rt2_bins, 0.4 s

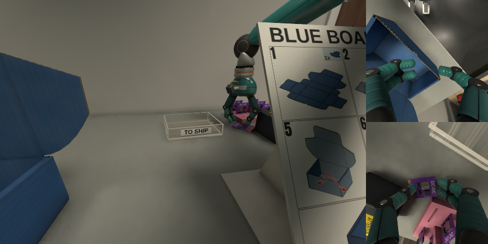R 304 -577 885, -6 1 -100, 98 -17 -6, 42, tips 0 -30 145, 12 29 147, -12 29 147. L 410 138 997, 0 0 -100, -2 100 0, 40, tips 0 29 130, 12 -28 130, -12 -28 130. Base. Head -51 22. Camera 166 -73 1069, 58 -73 -37, -78 -62 0

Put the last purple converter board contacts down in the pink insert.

0 128 128 117 128 128 128 162 128 128 128 128 128 128 128 128 128 128 128 128 128 128 128 174 128 128 128 128 128 128 128 128 128 128 128 128 128 128
